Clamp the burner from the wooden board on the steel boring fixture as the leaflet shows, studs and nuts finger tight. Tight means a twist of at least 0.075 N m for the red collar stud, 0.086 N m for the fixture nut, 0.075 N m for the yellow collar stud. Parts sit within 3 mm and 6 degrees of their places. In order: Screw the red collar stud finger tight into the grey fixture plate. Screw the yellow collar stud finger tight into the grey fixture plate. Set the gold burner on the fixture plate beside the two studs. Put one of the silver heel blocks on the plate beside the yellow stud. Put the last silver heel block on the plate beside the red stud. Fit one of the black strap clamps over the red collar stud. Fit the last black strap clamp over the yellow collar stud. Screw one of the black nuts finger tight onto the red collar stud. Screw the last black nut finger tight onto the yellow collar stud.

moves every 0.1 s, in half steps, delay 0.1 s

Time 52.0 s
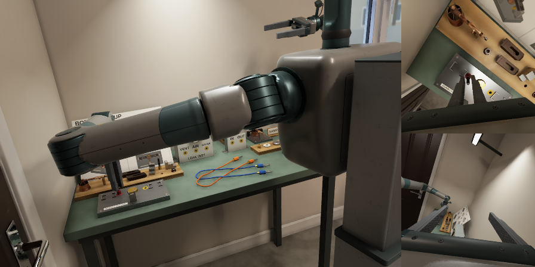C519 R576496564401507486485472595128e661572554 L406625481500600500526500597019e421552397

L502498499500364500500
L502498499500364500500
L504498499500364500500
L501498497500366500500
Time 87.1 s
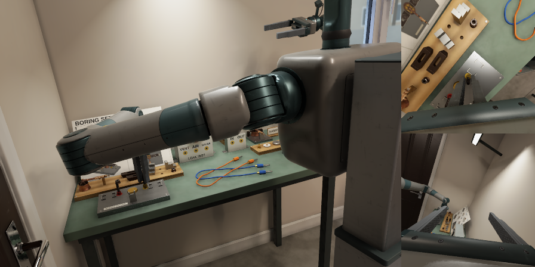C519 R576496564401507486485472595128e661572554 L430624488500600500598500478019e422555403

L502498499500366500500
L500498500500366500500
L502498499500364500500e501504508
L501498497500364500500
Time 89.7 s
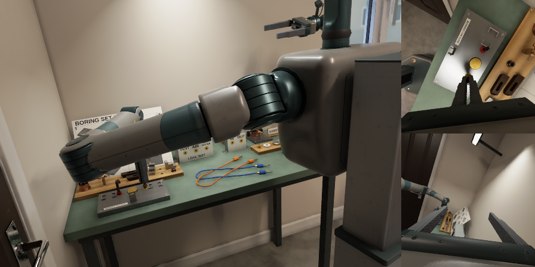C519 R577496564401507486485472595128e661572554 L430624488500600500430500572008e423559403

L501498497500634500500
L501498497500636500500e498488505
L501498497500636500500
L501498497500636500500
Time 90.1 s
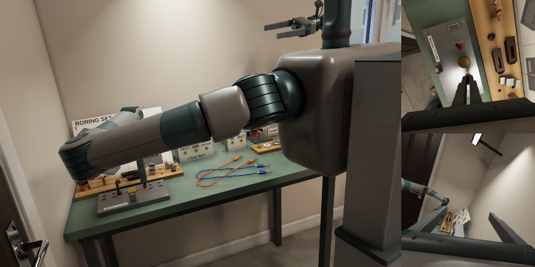C519 R577496564401507487485472595128e661572554 L430624488500600500511500599008e422558403

L501498497500634500500
L501498497500634500500
L501498497500634500500
L501498497500636500500
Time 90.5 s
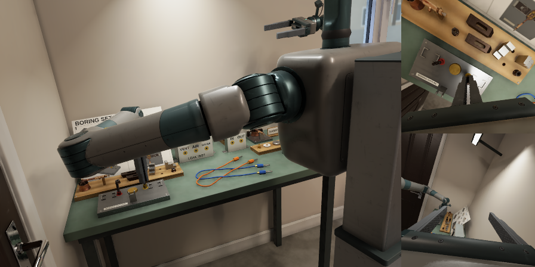C519 R577496564401507487485472595128e661572554 L430624488500600500570500571008e422557403

L501498497500636500500
L501498497500636500500e498490505
L501498497500636500500
L501498497500636500500
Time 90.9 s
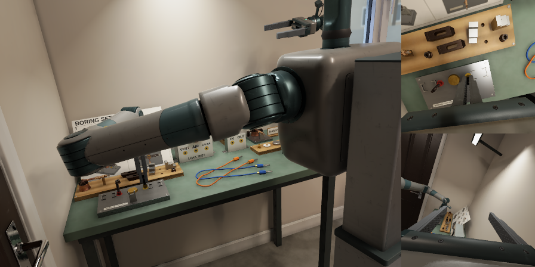C519 R577496564401507486485472595128e661572554 L430624489500600500600500501008e422555404

L501498497500634500500
L501498497500634500500
L501498497500634500500
L501498497500636500500
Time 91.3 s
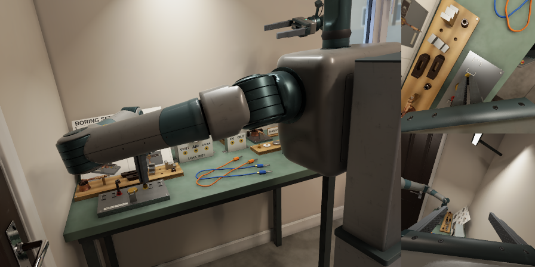C519 R577496564401507486485472595128e661572554 L430624488500600500572500431008e422554404

L501498497500636500500
L501498497500636500500e498490507
L501498497500636500500
L499498498500636500500
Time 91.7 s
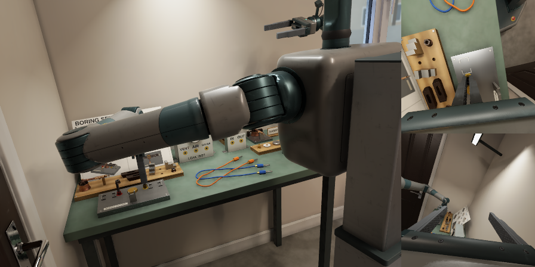C519 R577496564401507486485472595128e661572554 L430625488500600500502500400008e421553404

L499498498500634500500
L499498498500634500500
L499498498500634500500
L499498498500636500500
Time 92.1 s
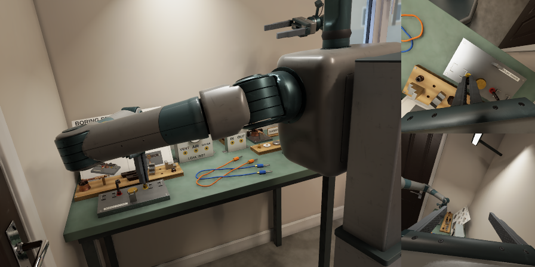C519 R577496564401507486485472595128e661572554 L430625488500600500432500427008e421552404

L499498498500636500500
L501498497500628500500e499492509
L501498497500592500500
L501498497500550500500
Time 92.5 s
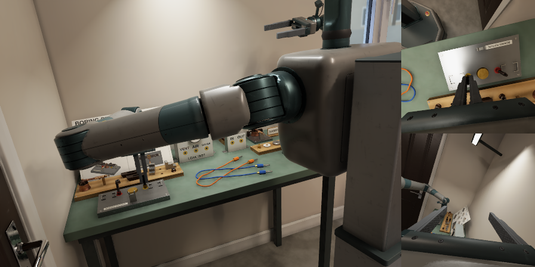C519 R577496564401507486485472595128e661572554 L430625488500600500400500490008e421551404

hold
hold
hold
hold
L501498497500500500511
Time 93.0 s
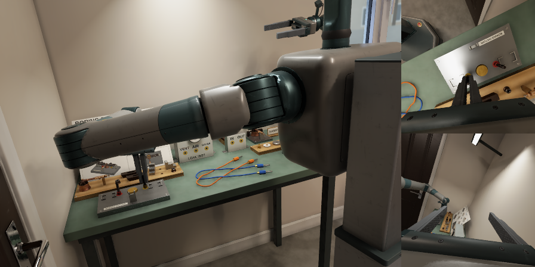C519 R577496564401507486485472595128e661572554 L430625488500600500400500498008e421551404

hold
hold
L502498499
L502498499500478500500
L502498499500436500500
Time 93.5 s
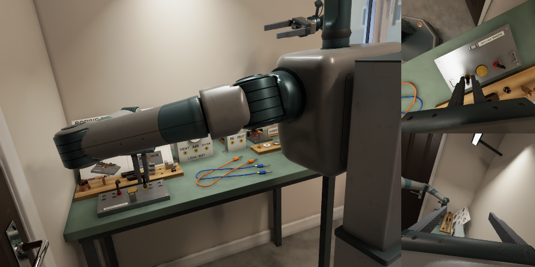C519 R576496564401507486485472595128e661572554 L430625488500600500400500498019e421551403

L502498499500396500500
L502498499500374500500
L502498499500368500500
L500498500500366500500
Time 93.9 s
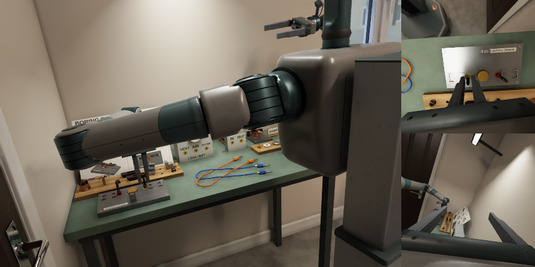C519 R576496564401507486485472595128e661572554 L430625488500600500417500445019e421552403

L501498497500366500500
L501498497500364500500e500502506
L501498497500364500500
L502498499500364500500
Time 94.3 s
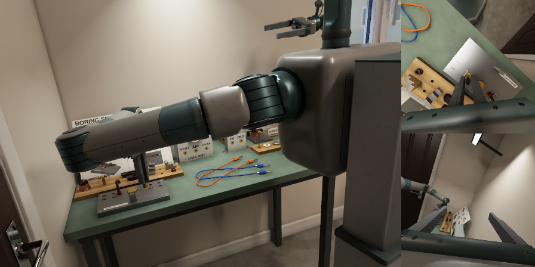C519 R576496564401507486485472595128e661572554 L430625488500600500479500402019e421553403

L502498499500366500500
L502498499500366500500
L499498498500366500500
L501498497500364500500
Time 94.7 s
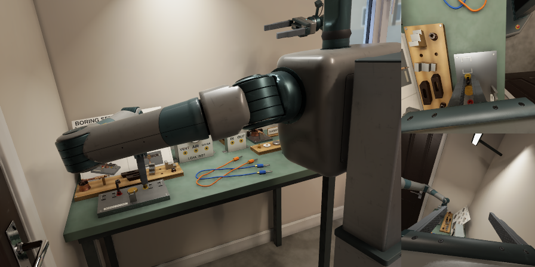C519 R576496564401507486485472595128e661572554 L430625488500600500553500416019e422554404

L501498497500364500500
L502498499500364500500e501506504
L502498499501366502500
L501498497500366500500
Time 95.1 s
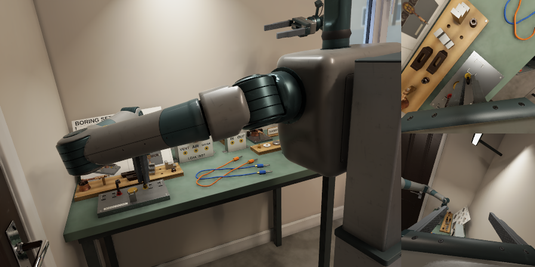C519 R576496564401507486485472595128e661572554 L430625488500600500597500478019e422555403

L501498497500366500500
L501498497500364500500
L502498499500364500500
L502498499500364500500e501504508
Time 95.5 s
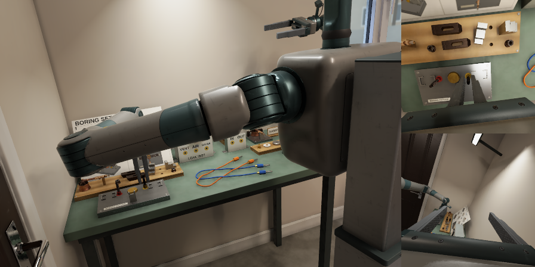C519 R577496564401507486485472595128e661572554 L430625488500600500585500552019e422557403

L502498499500366500500
L502498499501366502500
L502498499501366502500
L502498499500364500500
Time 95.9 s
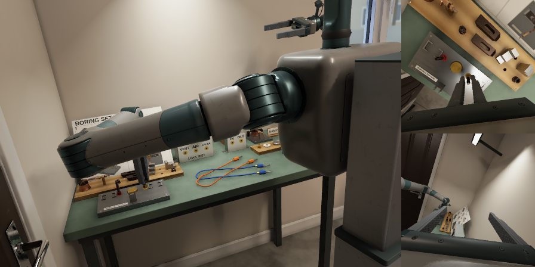C519 R576496564401507486485472595128e661572554 L430625488500600500524500597019e422558403

L501498497500364500500
L501498497500364500500
L501498497500366500500
L502498499500366500500e501506508
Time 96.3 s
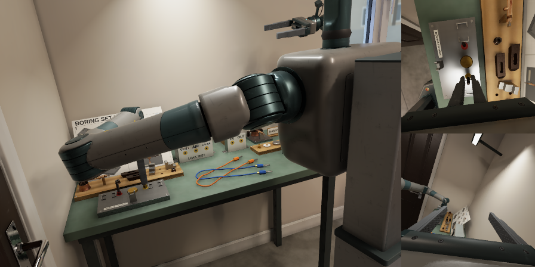C519 R576496564401507486485472595128e661572554 L430625488500600500449500586019e423560403

L502498499500388500500
L502498499500428500500
hold
L501498497
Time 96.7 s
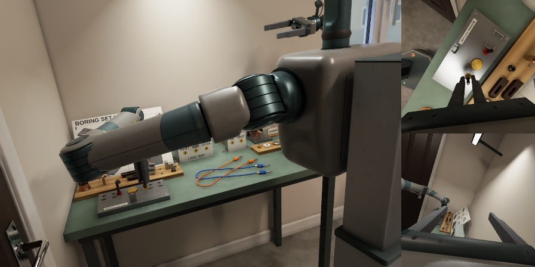C519 R576496564401507486485472595128e661572554 L430625488500600500410500544019e423560403

L501498497500498500481
hold
hold
hold
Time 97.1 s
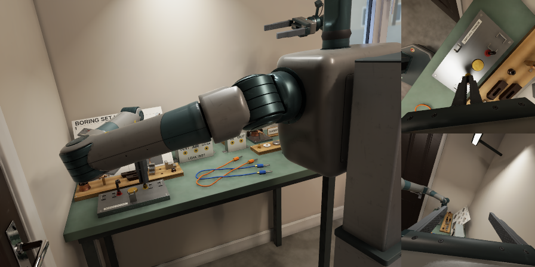C519 R576496564401507486485472595128e661572554 L430625488500600500409500542008e423560403

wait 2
L501498497500544500500
L501498497500588500500
L501498497500622500500
L501498497500632500500
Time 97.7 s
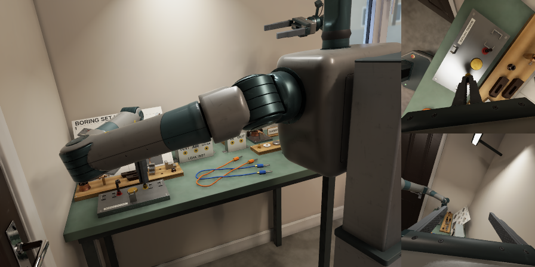C519 R577496564401507486485472595128e661572554 L430625488500600500425500566008e423559403

L501498497500634500500
L501498497500634500500
L501498497500634500500
L501498497500636500500e498488505
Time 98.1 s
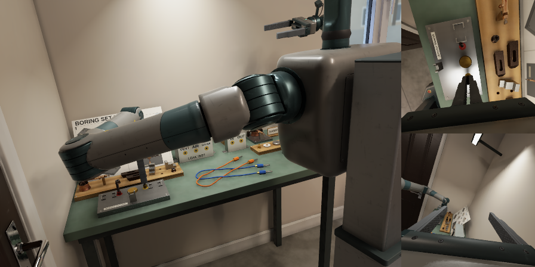C519 R577496564401507486485472595128e661572554 L430625488500600500501500600008e422558403

L501498497500636500500
L501498497500636500500
L501498497500634500500
L501498497500634500500
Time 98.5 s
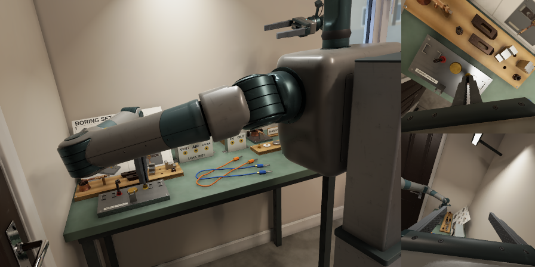C519 R577496564401507487485472595128e661572554 L430625488500600500564500577008e422557403

L501498497500636500500
L501498497500636500500
L501498497500636500500
L501498497500634500500e498490507
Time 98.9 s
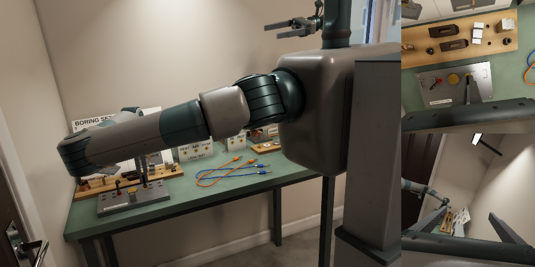C519 R577496564401507486485472595128e661572554 L430625488500600500600500510008e422556403

L501498497500634500500
L501498497500636500500
L501498497500636500500
L501498497500636500500
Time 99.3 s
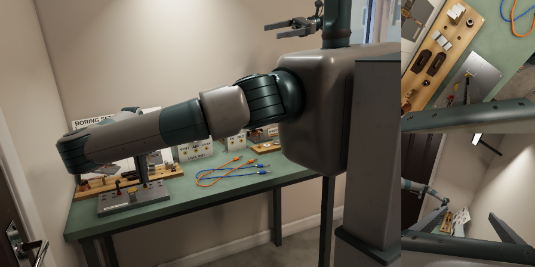C519 R577496564401507486485472595128e661572554 L430625488500600500578500437008e422554403

L501498497500634500500
L501498497500634500500
L501498497500636500500
L501498497500636500500e498490507
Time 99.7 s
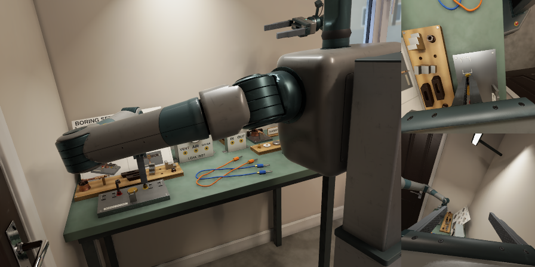C519 R577496564401507486485472595128e661572554 L430625488500600500512500401008e422554403

L501498497500636500500
L501498497500636500500
L501498497500636500500
L501498497500634500500
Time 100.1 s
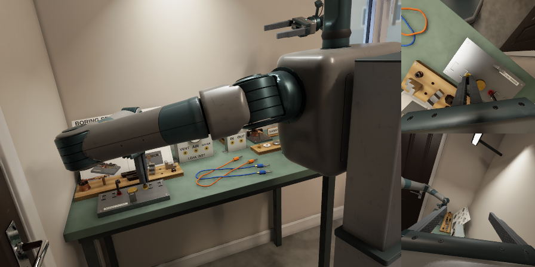C519 R577496564401507486485472595128e661572554 L430625488500600500438500421008e421552404

L501498497500634500500
L501498497500628500500
L501498497500592500500
L501498497500550500500
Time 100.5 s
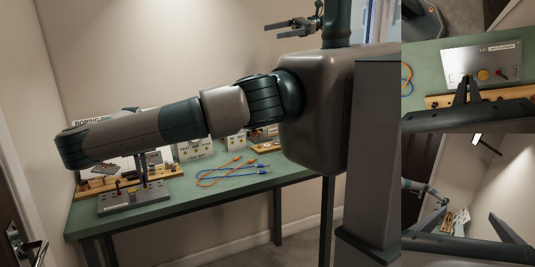C519 R577496564401507486485472595128e661572554 L430625488500600500401500485008e421552404

L501498497500518500500
hold
hold
hold
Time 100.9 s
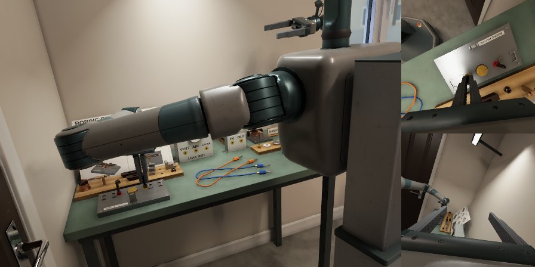C519 R577496564401507486485472595128e661572554 L430625488500600500400500499008e421552404

L501498497500500500511
hold
hold
hold
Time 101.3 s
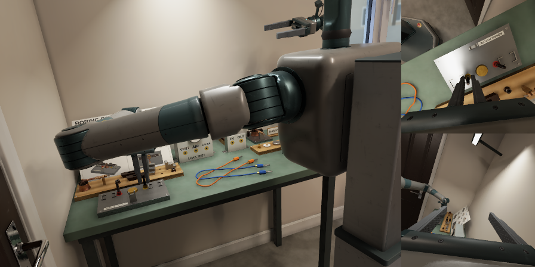C519 R576496564401507486485472595128e661572554 L430625488500600500400500499019e421552403

L500498500500476500500
L500498500500436500500
L502498499500398500500e500500506
L502498499500376500500
L502498499500368500500
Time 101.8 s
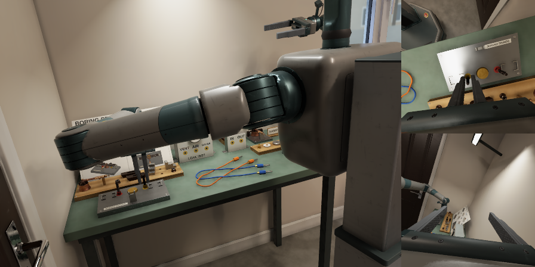C519 R576496564401507486485472595128e661572554 L430625488500600500407500462019e421552404

L502498499500364500500
L501498497500364500500
L501498497500364500500
L501498497500366500500
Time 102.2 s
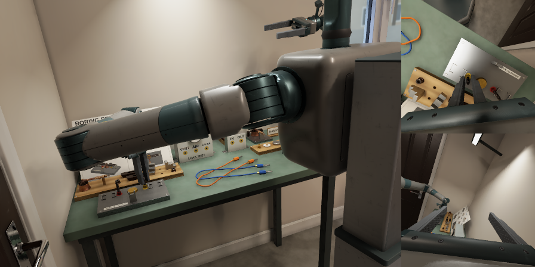C519 R577496564401507486485472595128e661572554 L430625488500600500460500408019e421553404

L502498499500366500500
L502498499500364500500e500504506
L502498499500364500500
L501498497500364500500
